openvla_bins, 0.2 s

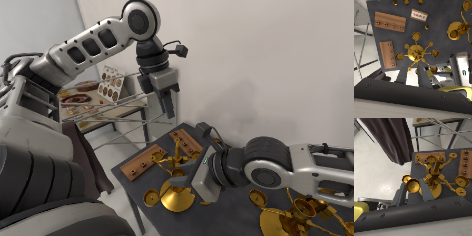R 5 147 351, -64 38 67, 49 -47 73, 34. L -26 -19 379, 18 77 61, 47 48 -74, 24. Base. Head 42 33. Camera 558, 0 -84 -54

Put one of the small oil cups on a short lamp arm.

128 131 130 128 128 128 57 128 128 128 128 128 128 56 128 128 128 128 128
